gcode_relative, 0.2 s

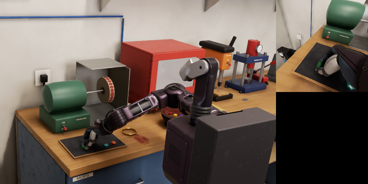R 492 207 24, -2 50 -87, 100 3 0, 10, tips 13 22 104, 13 53 105, 5 36 60, -8 33 53, -18 32 48. Base. Camera -725 710 733, 81 -49 -33, -49 -87 8

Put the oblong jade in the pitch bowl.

G91 G1 X0.9 Y-0.5 Z8.8 A0.0 B0.0 C0.0 S0.0
M100 (thumb) 0.1 -2.0 0.6
M100 (index) 0.2 1.3 1.1
M100 (middle) 0.0 0.0 -1.2
M100 (ring) 0.0 1.0 -1.5
